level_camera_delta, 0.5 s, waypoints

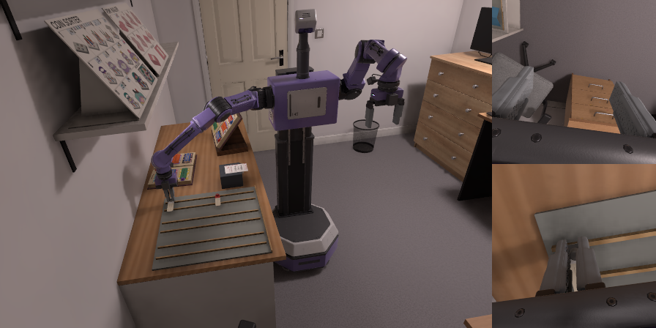R -423 847 1173, 0 100 0, 99 0 12, 12. L 460 474 1042, 0 100 0, 99 0 13, 94. Base. Camera 884, -4 51 86, 100 8 0

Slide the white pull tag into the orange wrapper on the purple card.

R492460573500501500498 L500500500500500500500 B500500500
